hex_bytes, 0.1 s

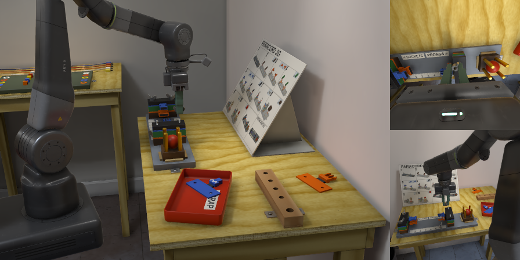R -59 452 1366, 0 100 0, 14 0 -99, 14. Base. Camera 1395, -1 36 93, 100 2 0

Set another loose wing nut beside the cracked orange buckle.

82275282C800800800FF3800800800
